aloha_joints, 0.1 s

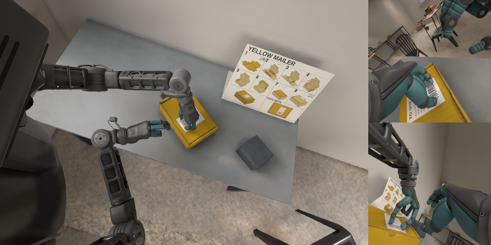R joints 23 8 -84 106 105 100 -100, 417 47 171, 85 -20 -49, 47 -13 87, 50, tips 15 14 124, 24 79 125, 6 79 125, -10 41 66. L joints 33 18 -31 91 57 -84 -43, 534 67 90, -1 2 -100, -20 98 2, 35, tips 15 -21 124, 24 -71 125, 7 -71 125, -10 -40 66. Torso joints 309. Base. Camera 310 -165 913, 25 26 -93, 91 -38 14
[0.570, 0.310, -0.540, 1.583, 0.999, -1.473, -0.758, 0.37, 0.015, -0.021, 0.124, 0.024, -0.071, 0.125, 0.007, -0.071, 0.125, -0.010, -0.040, 0.066, 0.402, 0.147, -1.460, 1.854, 1.827, 1.743, -1.749, 0.52, 0.015, 0.014, 0.124, 0.024, 0.079, 0.125, 0.006, 0.079, 0.125, -0.010, 0.041, 0.066, 0.309, 0.000, 0.000, 0.000]

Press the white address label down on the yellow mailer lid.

[0.588, 0.311, -0.537, 1.597, 1.004, -1.500, -0.736, 0.38, 0.015, -0.021, 0.124, 0.024, -0.073, 0.126, 0.007, -0.073, 0.125, -0.010, -0.040, 0.066, 0.403, 0.147, -1.459, 1.855, 1.828, 1.743, -1.750, 0.52, 0.015, 0.014, 0.124, 0.024, 0.079, 0.125, 0.006, 0.079, 0.125, -0.010, 0.041, 0.065, 0.309, 0.000, 0.000, 0.000]
